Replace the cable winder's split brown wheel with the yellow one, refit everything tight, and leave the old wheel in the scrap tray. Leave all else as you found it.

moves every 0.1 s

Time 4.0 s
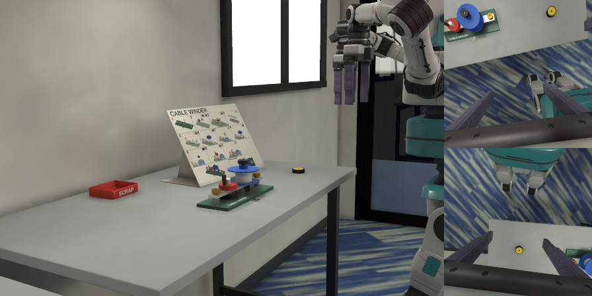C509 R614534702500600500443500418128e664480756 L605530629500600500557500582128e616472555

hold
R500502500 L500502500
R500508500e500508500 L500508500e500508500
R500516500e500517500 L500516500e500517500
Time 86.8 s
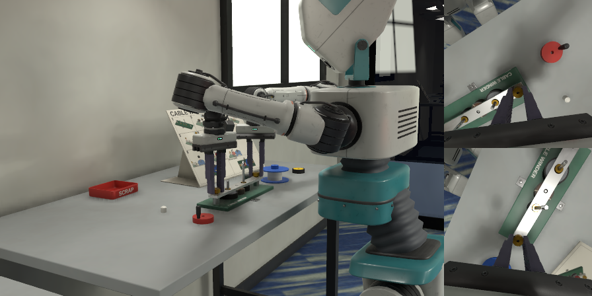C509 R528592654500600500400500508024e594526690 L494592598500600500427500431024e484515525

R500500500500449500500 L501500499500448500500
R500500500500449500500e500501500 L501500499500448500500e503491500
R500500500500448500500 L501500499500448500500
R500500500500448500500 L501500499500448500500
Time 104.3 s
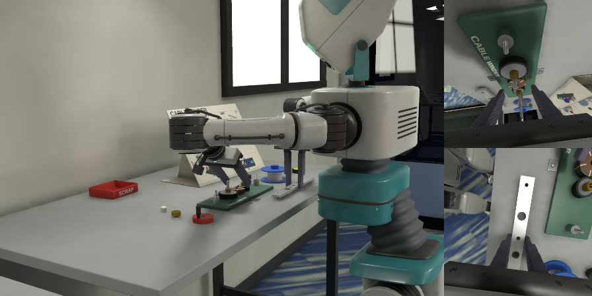C509 R560602649500600500414500552032e617529697 L511591627538568563415500552068e482536510

R500509500
R500502500
L500501500
hold
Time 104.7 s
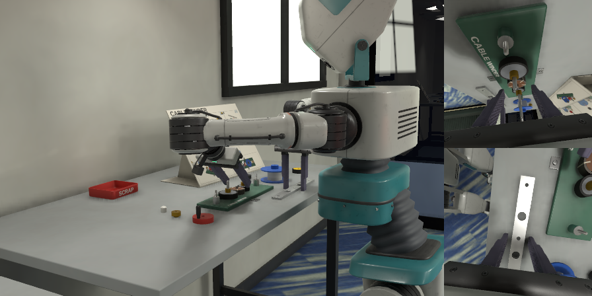C509 R560603649500600500414500552052e617530698 L511591627538568563415500552068e482536510

hold
R500499500
R500492500
R500483501
R500477504
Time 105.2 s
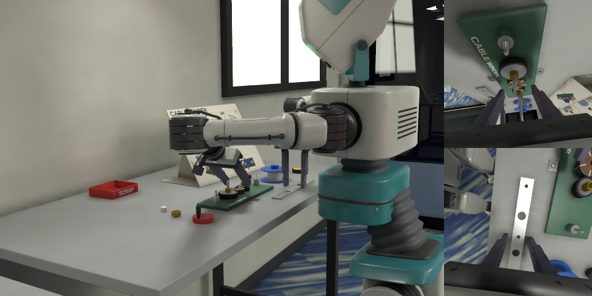C509 R560599649500600500414500552052e617529697 L511591627538568563415500552068e482537510

R502475510500500500516
R505479526
R508484540
R509489548e534500501
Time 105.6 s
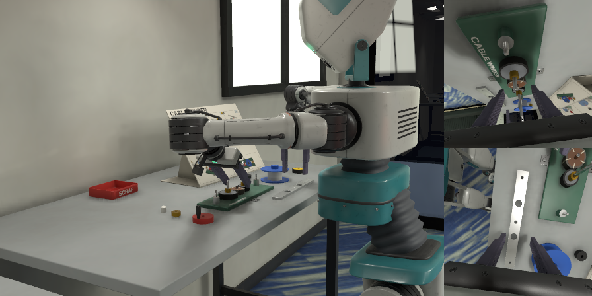C509 R561591657500600500414500552062e627527698 L511591627538568563415500552068e482537510

R510493550e533502500
R511497551e529506499
R510499552e524504498
R510501552
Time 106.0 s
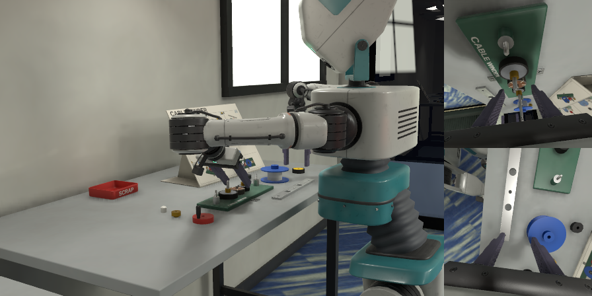C509 R566588683500600499414500552068e640529698 L511592627538568563415500552068e482537510

R510502552
R510506551
R509508551
R509512548
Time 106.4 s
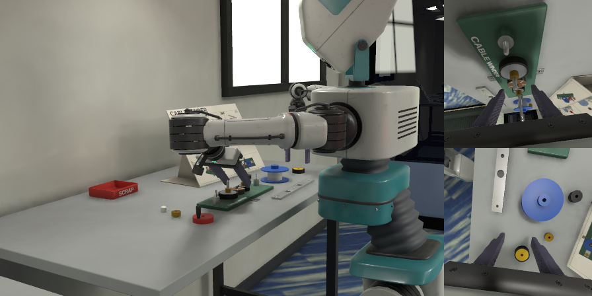C509 R571590705500600499414500552068e645531697 L511591627538568563415500552068e482536510

R508515543
R506516529
R503515515
R500509506
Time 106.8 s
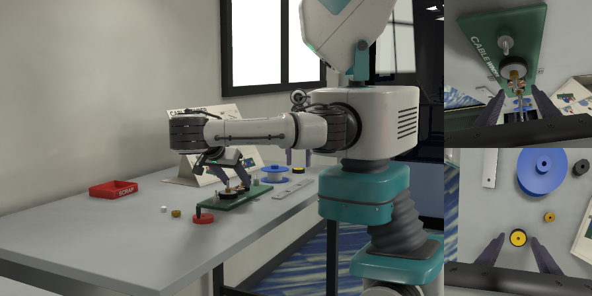C509 R574597719500600499414500552068e645533697 L511591627538568563415500552068e482536510

hold
hold
hold
hold
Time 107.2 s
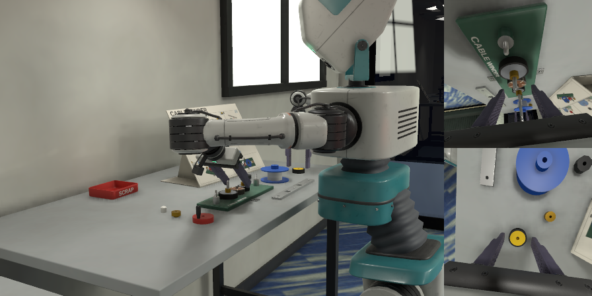C509 R574597719500600500414500552068e645533697 L511591627538568563415500552068e482536510

hold
R500505500 L500505500
R501511500 L500510500
R501512499 L500512500
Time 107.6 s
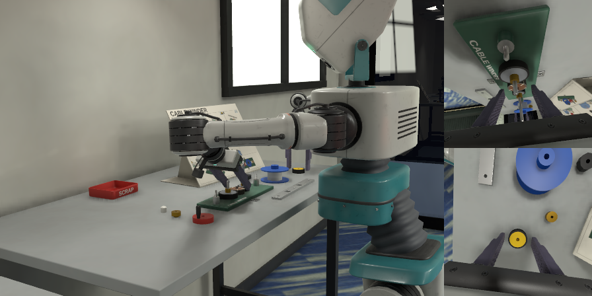C509 R574600719500600500414500552068e645534697 L511594627538568563415500552068e482537510

R501510499 L500510500
R500506500 L500506500
hold
hold
R500500500500500500460 L500500500500500500460
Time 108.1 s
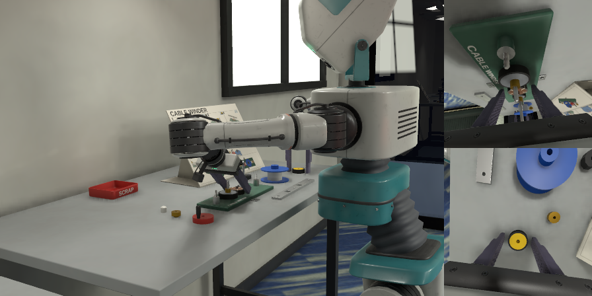C509 R574603719500600500414500552068e646535697 L511596627538568563415500552068e482539510

R500500500500500500460 L500500500500500500460
R500500500500500500460 L500500500500500500460
L500500500500500500460
R500500500500500500460 L500500500500500500490
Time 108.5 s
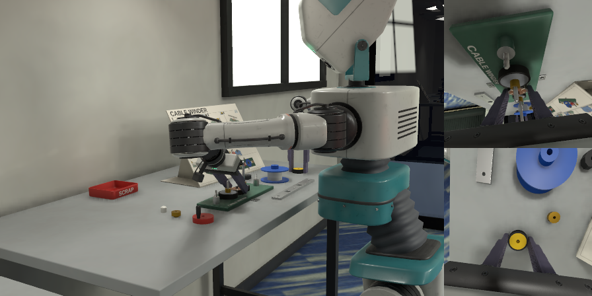C509 R574603719500600500414500552048e646535697 L511596627538568563415500552048e482539510

R500500500500500500460 L500500500500500500490
R500500500500500500490 L500500500500500500490
R500500500500500500490
R500500500500500500490
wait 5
R499490499 L500491500
R498480497 L500481500
R492470488 L497475500500497500500
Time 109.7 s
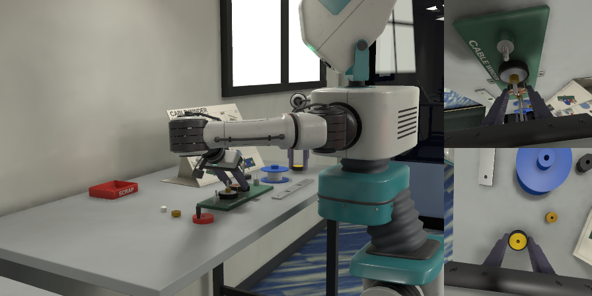C509 R573598719500600500414500552048e645534697 L511592627538568563414500552048e482537510

R485465477e490486501 L492474502500494500500
R479467468 L477478505500489500500
R475471463 L465486508500485500500
R473476460 L458493510500482500500
